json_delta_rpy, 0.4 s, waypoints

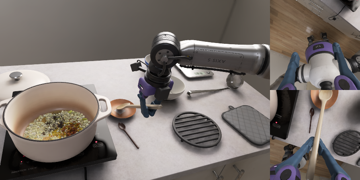R 362 -510 138, 7 -5 -100, -60 -80 0, 2. L 308 -3 425, 0 0 -100, 0 -100 0, 100. Camera 231 -35 554, 29 -76 -58, -89 -43 11

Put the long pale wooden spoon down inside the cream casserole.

{"right": {"position": {"x": 0.0, "y": 0.0, "z": -15.6}, "grip": 0.00}}
